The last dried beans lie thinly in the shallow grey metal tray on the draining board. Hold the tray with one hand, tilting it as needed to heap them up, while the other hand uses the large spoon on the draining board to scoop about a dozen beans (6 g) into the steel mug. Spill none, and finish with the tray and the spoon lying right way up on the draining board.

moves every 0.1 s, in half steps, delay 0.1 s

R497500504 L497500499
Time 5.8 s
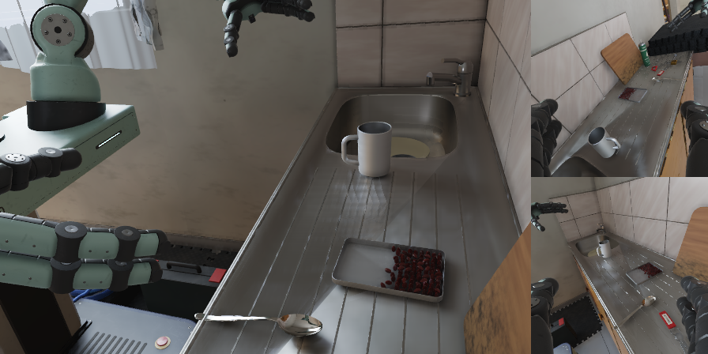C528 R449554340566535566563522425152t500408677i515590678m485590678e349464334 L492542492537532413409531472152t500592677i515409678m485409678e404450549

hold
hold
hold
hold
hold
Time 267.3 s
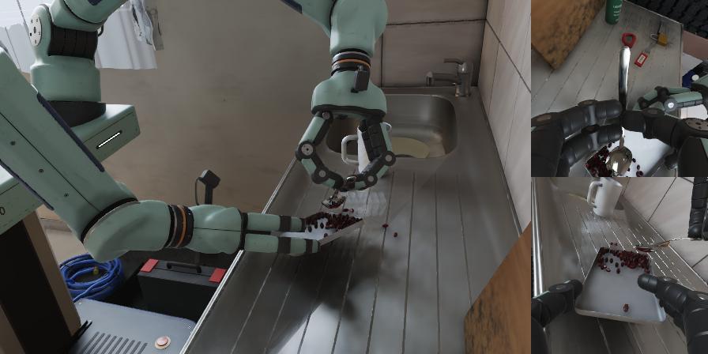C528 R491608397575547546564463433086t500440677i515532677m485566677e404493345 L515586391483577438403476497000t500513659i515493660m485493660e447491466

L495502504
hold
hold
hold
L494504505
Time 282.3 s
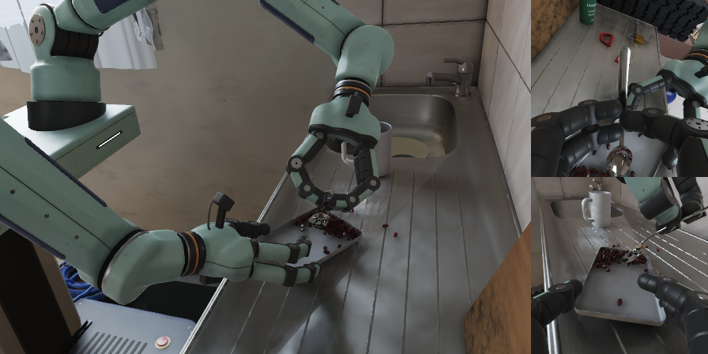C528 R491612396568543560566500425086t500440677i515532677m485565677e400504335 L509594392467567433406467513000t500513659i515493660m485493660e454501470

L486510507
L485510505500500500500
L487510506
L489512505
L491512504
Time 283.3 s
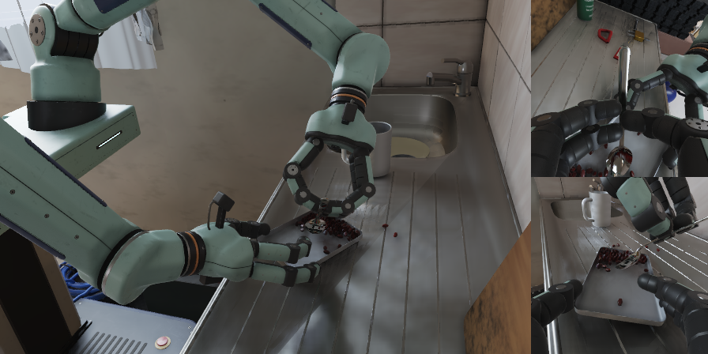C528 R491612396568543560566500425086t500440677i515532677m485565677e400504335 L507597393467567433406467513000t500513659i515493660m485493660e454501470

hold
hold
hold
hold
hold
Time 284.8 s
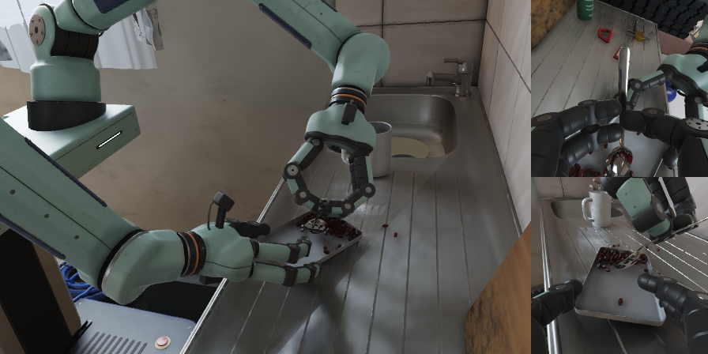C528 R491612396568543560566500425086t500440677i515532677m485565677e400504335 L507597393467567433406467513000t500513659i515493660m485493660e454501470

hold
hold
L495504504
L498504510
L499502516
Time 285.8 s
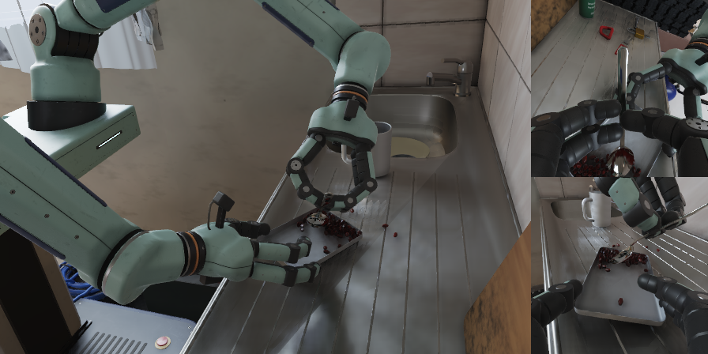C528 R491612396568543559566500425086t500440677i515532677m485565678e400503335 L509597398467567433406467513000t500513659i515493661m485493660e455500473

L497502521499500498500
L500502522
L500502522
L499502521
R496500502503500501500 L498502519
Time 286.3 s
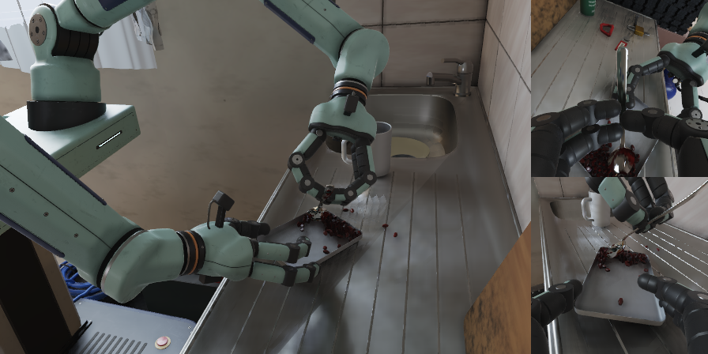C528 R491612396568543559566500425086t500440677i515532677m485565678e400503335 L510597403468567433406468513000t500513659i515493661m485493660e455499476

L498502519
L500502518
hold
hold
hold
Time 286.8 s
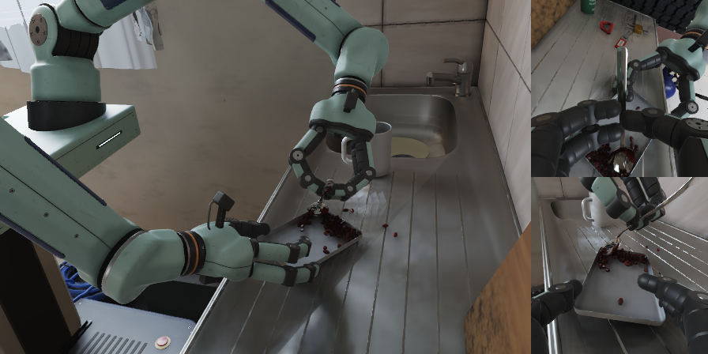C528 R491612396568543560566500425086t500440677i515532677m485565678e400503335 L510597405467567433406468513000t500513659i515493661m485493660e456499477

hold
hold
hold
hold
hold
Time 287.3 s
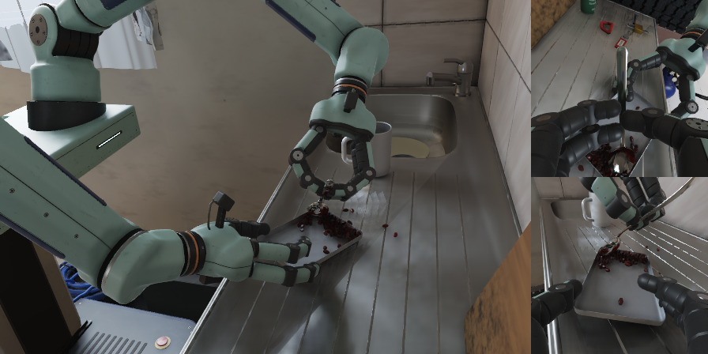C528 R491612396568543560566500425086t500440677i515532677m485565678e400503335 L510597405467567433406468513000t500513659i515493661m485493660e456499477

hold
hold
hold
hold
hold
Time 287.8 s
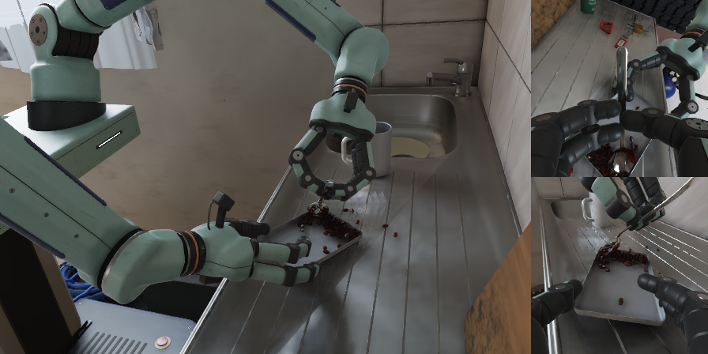C528 R491612396568543560566500425086t500440677i515532677m485565678e400503335 L510597406467567433406468513000t500513659i515493661m485493660e456499477

L496502502501498497500
L496502502505498496500
L498504501506500495500
L501504502508500494500
L501506502508500494500
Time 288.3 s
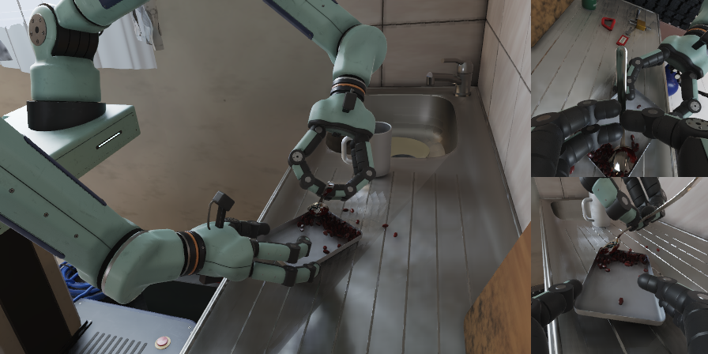C528 R491612396568543560566500425086t500440677i515532677m485565678e400503335 L510597405469570435406470512000t500512659i515493661m485493660e455497476

L501504502506500495500
L499504503
L497502504501500497500
L497502504
Rt500524498i500499499m500463497
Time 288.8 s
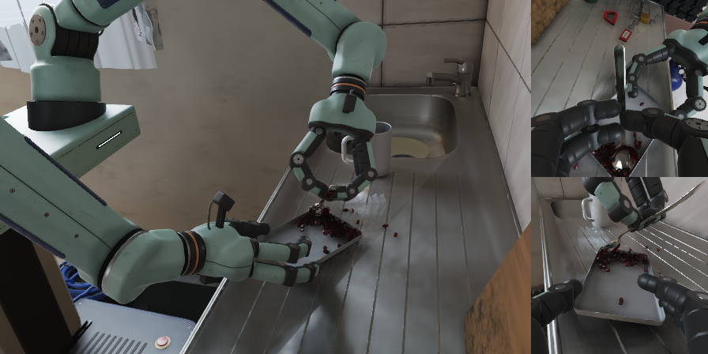C528 R491612396568543560566500425086t500440677i515532677m485565678e400503335 L511598405471573438405472511000t500512659i515492661m485493660e454496474

hold
hold
hold
hold
hold
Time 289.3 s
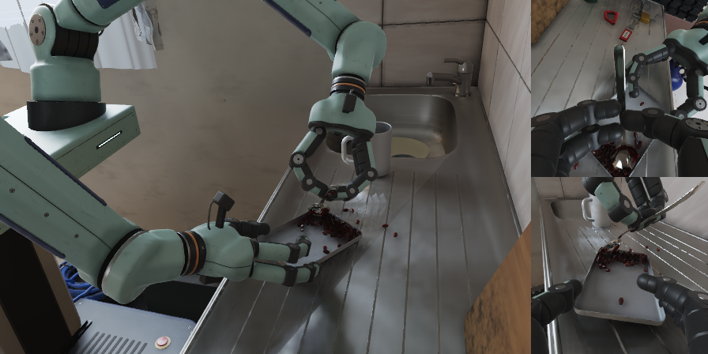C528 R491612396568543560566500425085t500440677i515531676m485565678e400503335 L511598405471573438405472511000t500512659i515492661m485493660e453496474

hold
hold
hold
hold
hold
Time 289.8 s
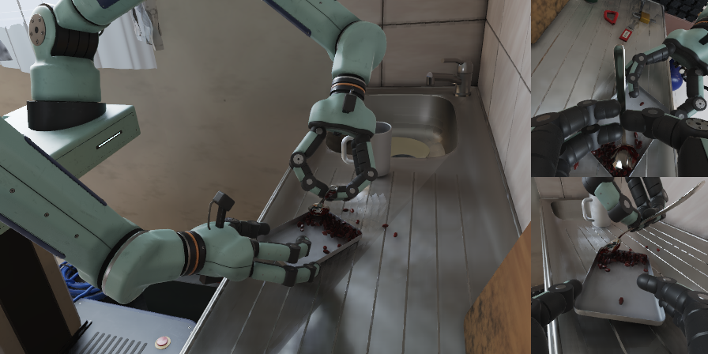C528 R491612396568543560566500425085t500440677i515531676m485565678e400503335 L511598406471573438405472511000t500512659i515492661m485493660e453496474

hold
hold
hold
hold
hold
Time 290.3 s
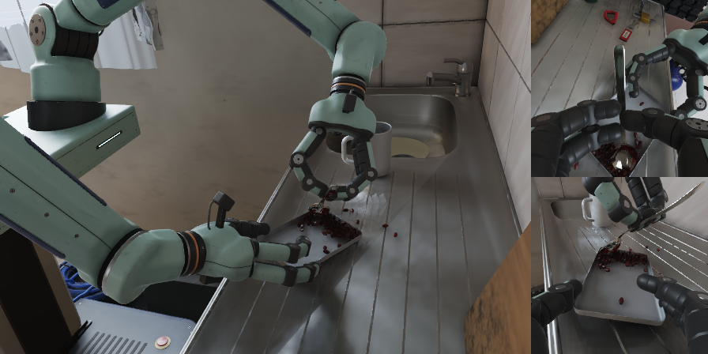C528 R491612396568543560566500425085t500440677i515531676m485565678e400503335 L511598406471573438405472511000t500512659i515492661m485493660e453496474

hold
hold
hold
hold
hold
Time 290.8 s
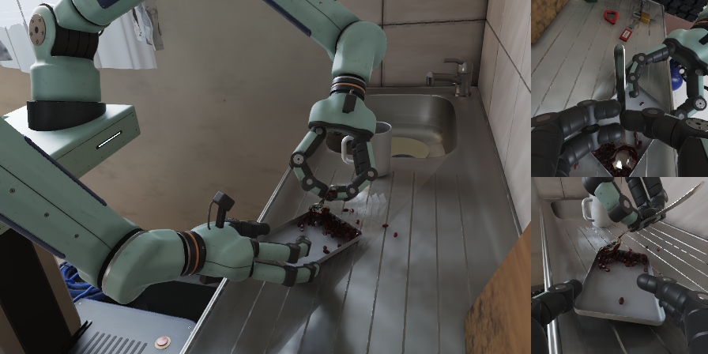C528 R491612396568543560566500425085t500440677i515531676m485565678e400503335 L511598406471573438405472511000t500512659i515492661m485493660e453496474

hold
hold
hold
hold
hold
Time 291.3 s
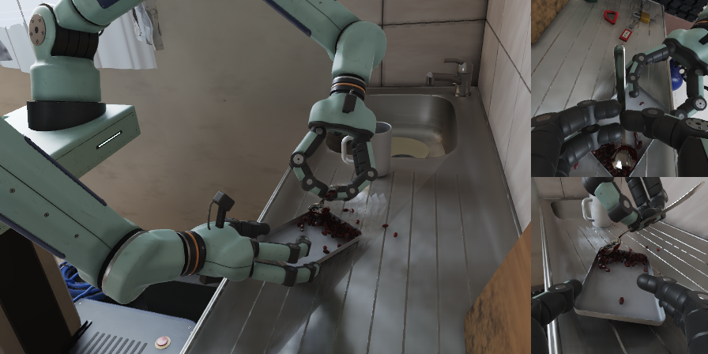C528 R491612396568543560566500425085t500440677i515531676m485565678e400503335 L511598406471573438405472511000t500512659i515492661m485493660e453496474

hold
hold
hold
hold
hold
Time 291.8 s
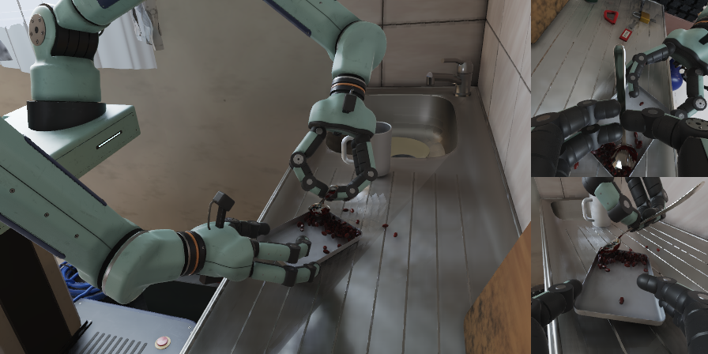C528 R491612396568543560566500425085t500440677i515531676m485565678e400503335 L511598406471573438405472511000t500512659i515492661m485493660e453496474

hold
hold
hold
hold
hold
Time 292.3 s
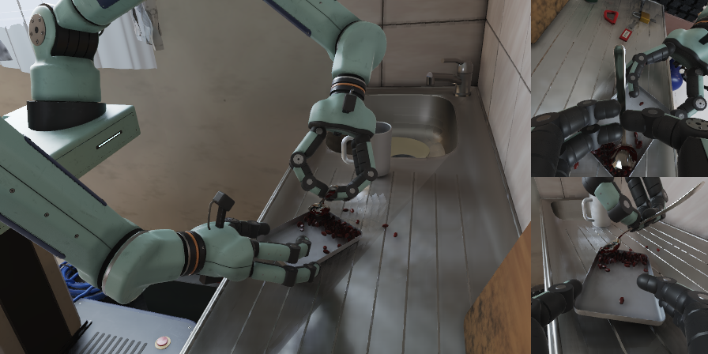C528 R491612396568543560566500425085t500440677i515531676m485565678e400503335 L511598406471573438405472511000t500512659i515492661m485493660e453496474

hold
hold
hold
hold
hold
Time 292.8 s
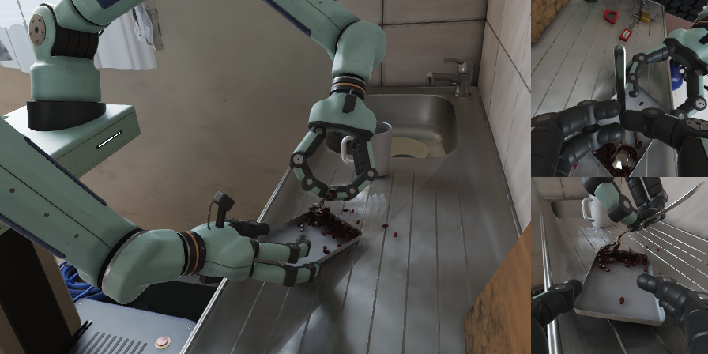C528 R491612396568543560566500425085t500440677i515531676m485565678e400503335 L511598406471573438405472511000t500512659i515492661m485493660e453496474

hold
hold
hold
hold
hold
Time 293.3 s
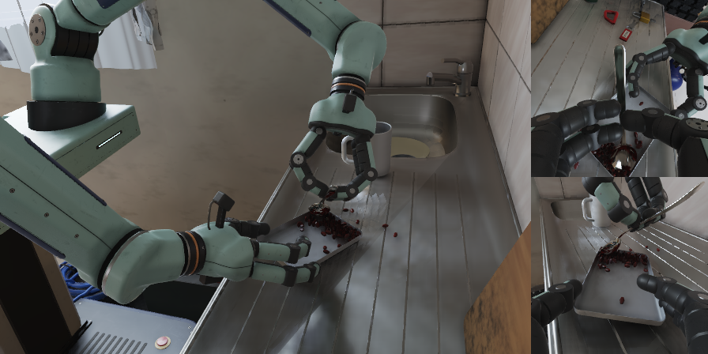C528 R491612396568543560566500425085t500440677i515531676m485565678e400503335 L511598406471573438405472511000t500512659i515492661m485493660e453496474

hold
hold
hold
L496502500501498497500
L496504497503496496500
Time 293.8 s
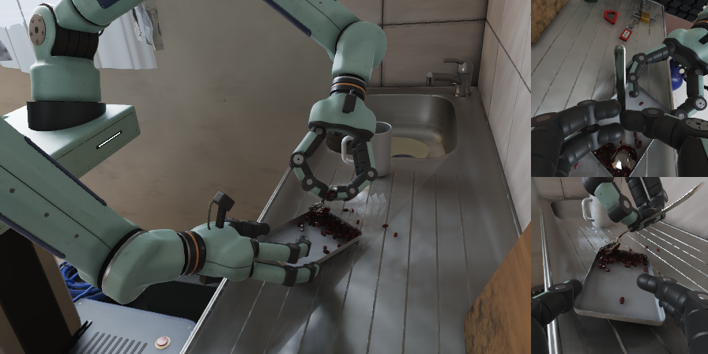C528 R491612396568543560566500425085t500440677i515531676m485565678e400503335 L511598405472574438404472510000t500512659i515492661m485493660e453496474

L496504495505494497500
L495504494507494496500
L494506492510494493500
L496506491512492492500
L496508491513492494500
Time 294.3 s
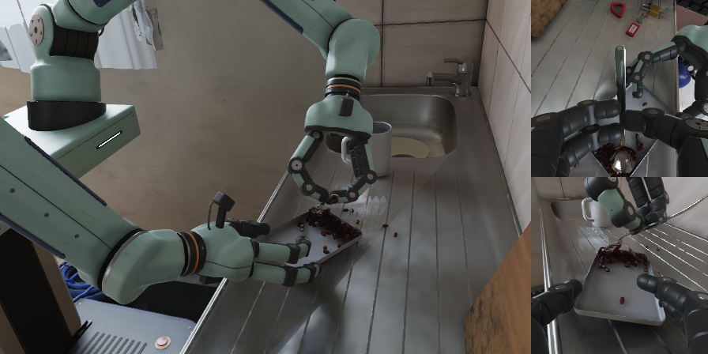C528 R491612396568543560566500425085t500440677i515531676m485565678e400503335 L511600404478579443403476503000t500512659i515492661m485493660e449492469

L496510491515494495500
L496510491515496495500
L497510490517496494500
L498510492517494494500
L496510493517494494500
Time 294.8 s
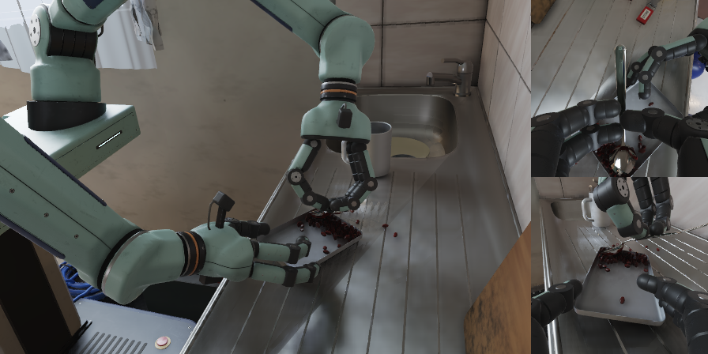C528 R491612396568543560566501425085t500440677i515531676m485565678e400503335 L511602401483587454402479496000t500512659i515492661m485493660e445492462

L496512493515494495500e505568455
L498510492514496493500
L497510488516496492500
L497508488518496491500
R495500504499500498500 L495504485519496493500
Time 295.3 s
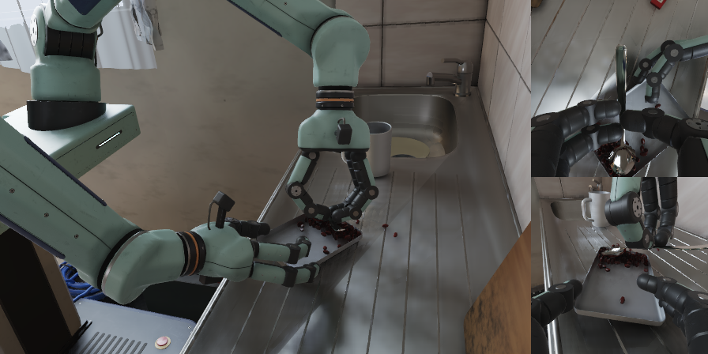C528 R491612396568543560566501425085t500440677i515531676m485565678e400503335 L511605399491595469402486488000t500512659i515493661m485493660e437495449

R495500504496500495500 L496498482518498491500
R494498505492500493500 L495488485514504491500
R494498505488500490500 L492476488509508491500
R495498507486500489500 L491470491506510490500
R495496507486500489500e514518506 L491468491505510491500
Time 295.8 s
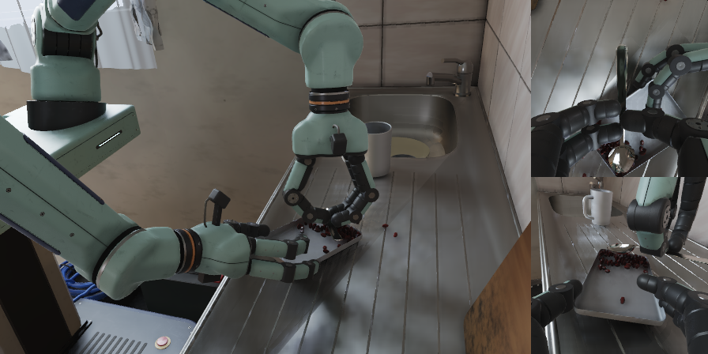C528 R491612396570543557566491425085t500440677i515531676m485565678e400503335 L510602395496598480401494490000t500512659i515493660m485493660e433496443

R495496507488498488500e513518505 L493472495502508495500
R494498505487498486500 L495480498501506497500
R495498507485498487500 L496490502501504497500i500503498m500503498
R495498507485500487500
R496496506485500487500m500464498
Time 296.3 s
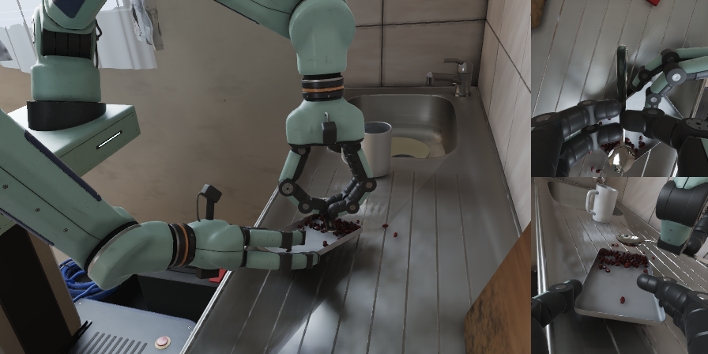C528 R490611397574542552565475428085t500440677i515531676m485565678e401502336 L510597393498598482400498496000t500512659i515493660m485493660e429493442

R494498505486500489500
R494498505486498489500
R495498504488498490500
R495498504492500493500
R495500504496500495500m500463497
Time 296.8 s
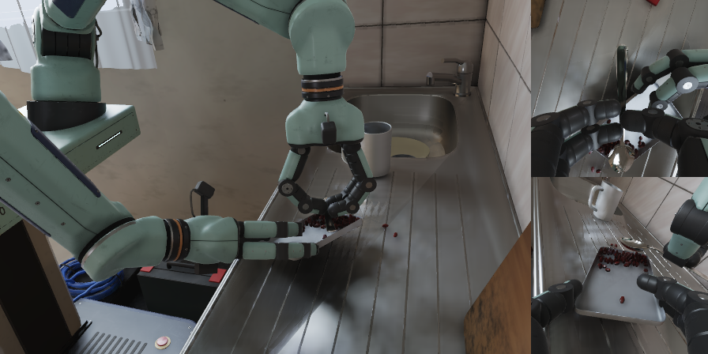C528 R490610397578541547562460433085t500440677i515531676m485565678e403500339 L510597393498598482400498496000t500512659i515493660m485493660e429493442

R495500504496500497500
hold
R496500502
hold
hold
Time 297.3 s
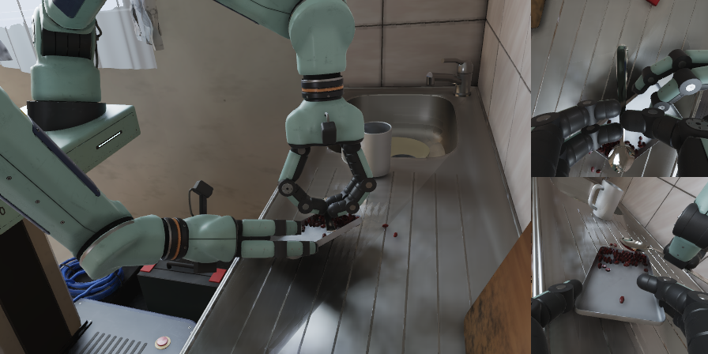C528 R490610397578541547562458433085t500440677i515531676m485565678e403500339 L510597393498598482400498496000t500512659i515493660m485493660e429493442

hold
L496498502
hold
hold
L497498504
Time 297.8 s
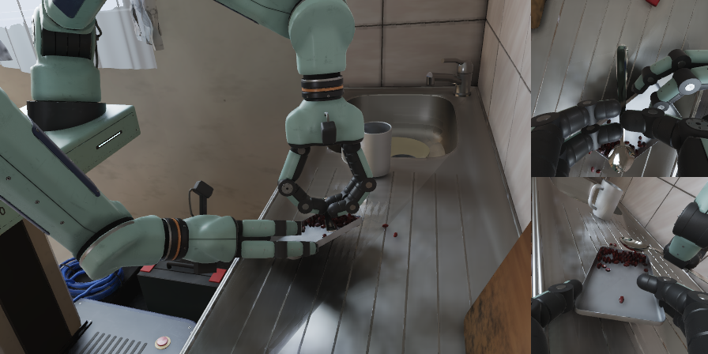C528 R490610397578541547561458433085t500440677i515531676m485565678e403500339 L510597393498598482400498496000t500512659i515493660m485493660e429493442

hold
hold
hold
hold
hold
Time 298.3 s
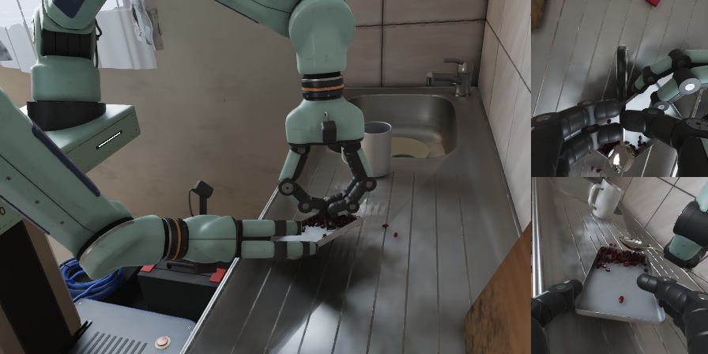C528 R490610397578541547561458433085t500440677i515531676m485565678e403500339 L510597393498598482400498496000t500512659i515493660m485493660e429493442

hold
hold
hold
hold
hold
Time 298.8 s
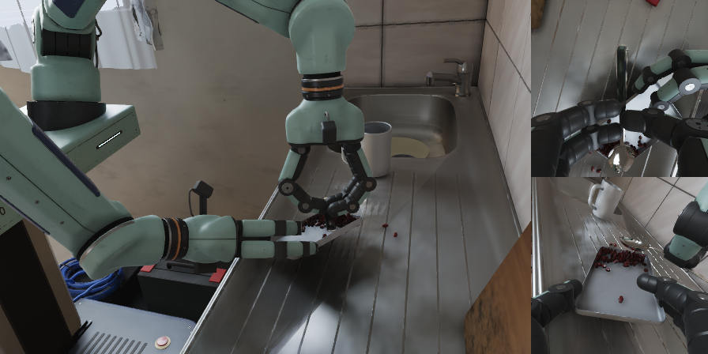C528 R490610397578541547561458433085t500440677i515531676m485565678e403500339 L510597393498598482400498496000t500512659i515493660m485493660e429493442

hold
hold
hold
hold
hold
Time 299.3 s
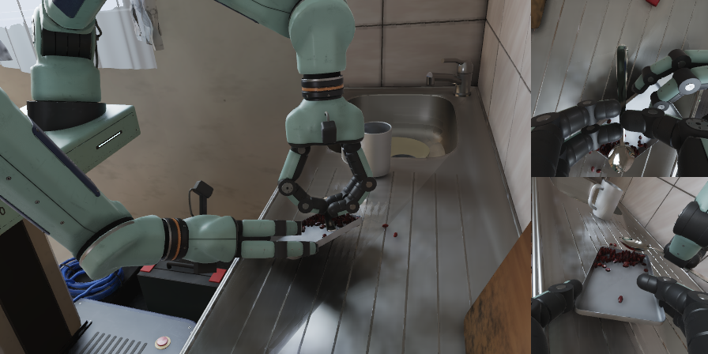C528 R490610397578541547561458433085t500440677i515531676m485565678e403500339 L510597393498598482400498496000t500512659i515493660m485493660e429493442

hold
hold
hold
hold
hold
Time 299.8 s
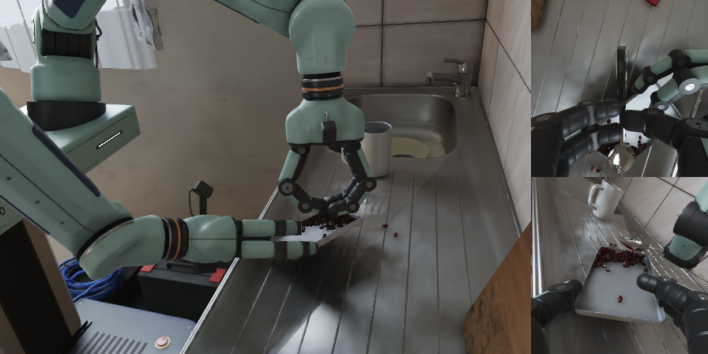C528 R490610397578541547561458433085t500440677i515531676m485565678e403500339 L510597393498598482400498496000t500512659i515493660m485493660e429493442

hold
hold
hold
hold
hold
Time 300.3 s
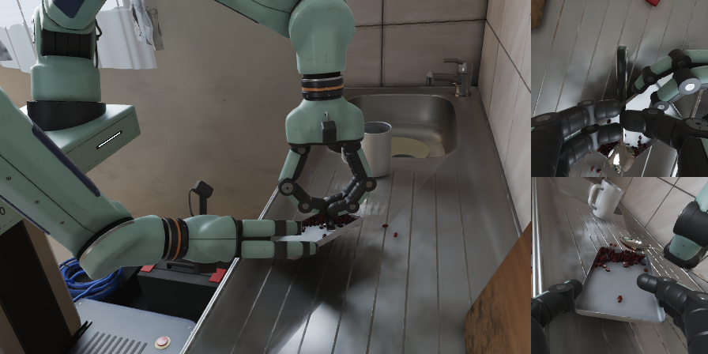C528 R490610397578541547561458433085t500440677i515531676m485565678e403500339 L510597393498598482400498496000t500512659i515493660m485493660e429493442

hold
hold
hold
hold
hold
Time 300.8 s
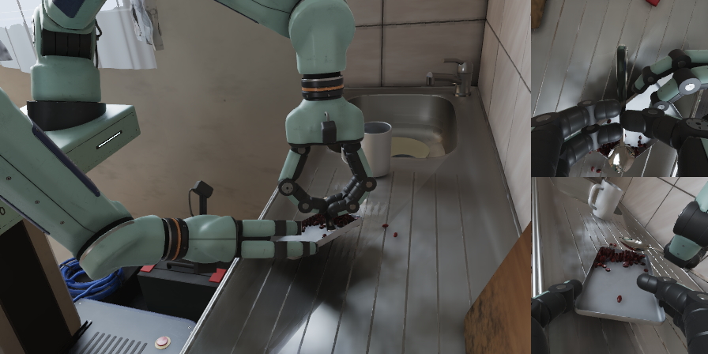C528 R490610397578541547561458433085t500440677i515531676m485565678e403500339 L510597393498598482400498496000t500512659i515493660m485493660e429493442

hold
hold
hold
hold
hold
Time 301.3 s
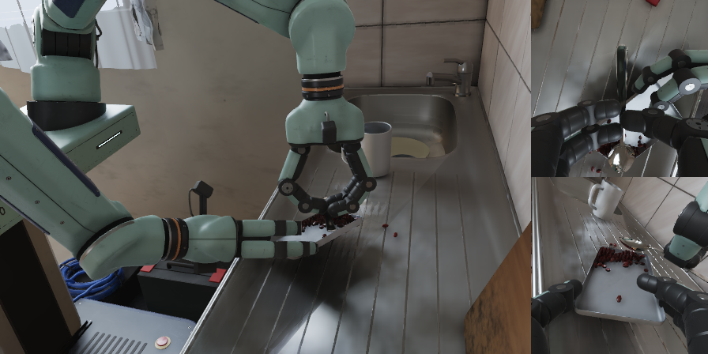C528 R490610397578541547561458433085t500440677i515531676m485565678e403500339 L510597393498598482400498496000t500512659i515493660m485493660e429493442

hold
hold
hold
hold
hold
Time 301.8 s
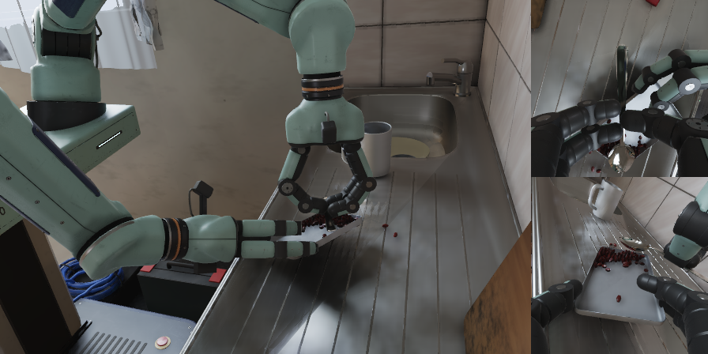C528 R490610397578541547561458433085t500440677i515531676m485565678e403500339 L510597393498598482400498496000t500512659i515493660m485493660e429493442

hold
hold
hold
hold
hold
